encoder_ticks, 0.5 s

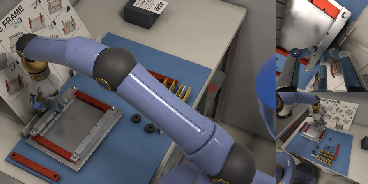R joints -1 53 -11 65 9 67 -7, 632 -53 870, -8 0 -100, 100 -5 -8, 13, tips 0 -22 146, 6 9 142, -7 9 142. Torso joints 503. Base. Camera 6 505 1912, 31 -55 -78, -88 -48 -2
2042,2654,1925,2784,2151,2814,1965,13,0,-22,146,6,9,142,-7,9,142,503,0,0,2048

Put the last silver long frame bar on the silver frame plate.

2045,2658,1925,2781,2151,2813,1963,0,0,-6,139,-1,0,136,-1,0,137,503,0,0,2048
